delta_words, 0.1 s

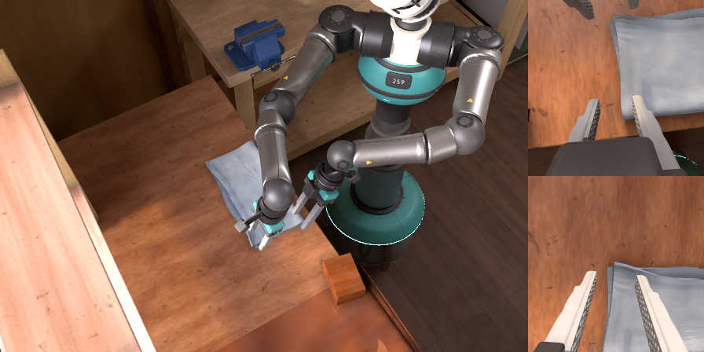R -81 1289 686, -25 96 8, -47 -19 86, 44. L 28 1292 739, -41 89 -18, -45 -3 89, 36. Camera 1350, -4 83 56, 100 5 0

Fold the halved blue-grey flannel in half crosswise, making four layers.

R down 2 near 1 tipaway 0 L down 1 away 1 tipaway 0
